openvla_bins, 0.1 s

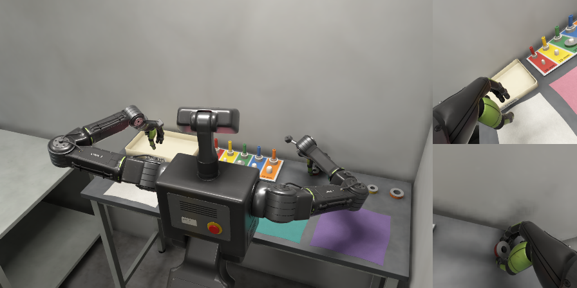R 424 115 1828, 4 82 57, 72 -42 55, 31, tips 15 23 124, 24 69 125, 5 69 125, -9 40 59, -21 40 54. L -254 -1 1792, 5 82 57, -37 55 -75, 29, tips 15 -25 125, 24 -68 125, 6 -69 126, -10 -40 66, -21 -39 60. Base. Camera 1172, -5 -82 -57

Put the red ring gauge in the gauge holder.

128 124 125 128 128 128 43 128 128 128 128 128 128 128 128 128 128 128 128 128 129 127 128 128 128 128 128 128 77 128 128 128 128 128 128 128 128 128 128 128 128 128 128 128 128 128 128
